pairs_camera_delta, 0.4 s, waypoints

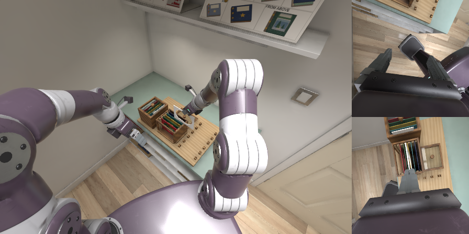R 52 -31 796, -40 27 88, 66 -58 47, 2. L -169 82 578, 26 57 78, 80 32 -50, 94. Base. Camera 1710, 0 -63 -77

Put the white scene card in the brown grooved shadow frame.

R: position x=-105 y=-2 z=+18 rotation rx=-0.6 ry=+1.0 rz=-0.6 grip=-1 | L: position x=-1 y=+0 z=+0 rotation rx=+0.1 ry=+0.1 rz=-0.1 | base forward=+0 left=+0 turn_left=+0.0
